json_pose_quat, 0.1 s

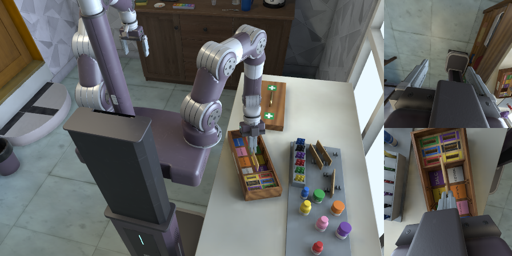R 233 -353 90, -38 -14 -92, -39 92 1, 3. L 493 244 338, 0 0 -100, 0 -100 0, 94. Base. Camera -572 -387 1045, 65 24 -72, 28 -96 -7
{"right": {"position": [0.233, -0.353, 0.090], "rotation": [0.203, 0.193, -0.959, 0.035], "gripper": 0.003}, "left": {"position": [0.493, 0.244, 0.338], "rotation": [0.000, -1.000, 0.000, 0.001], "gripper": 0.094}, "base": [0.000, 0.000, 0.000]}

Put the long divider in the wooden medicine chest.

{"right": {"position": [0.236, -0.352, 0.088], "rotation": [0.202, 0.194, -0.959, 0.035], "gripper": 0.000}, "left": {"rotation": [0.000, -1.000, 0.000, 0.000]}, "base": [0.000, 0.000, 0.001]}
